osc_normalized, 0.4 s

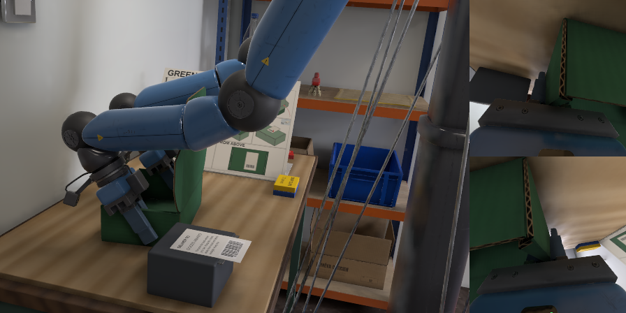R 427 -63 45, -58 -13 -81, 14 -99 6, 15. L 407 163 39, -57 -6 -82, 15 -99 -2, 13. Base. Camera 85 902 437, 21 -93 -28, -97 -24 7

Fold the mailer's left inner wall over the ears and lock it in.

[-0.002, 0.006, -0.006, 0.073, 0.019, -0.005, 1.00, 0.000, 0.000, 0.000, 0.000, 0.000, 0.000, 0.92, 0.000, 0.000, 0.000]
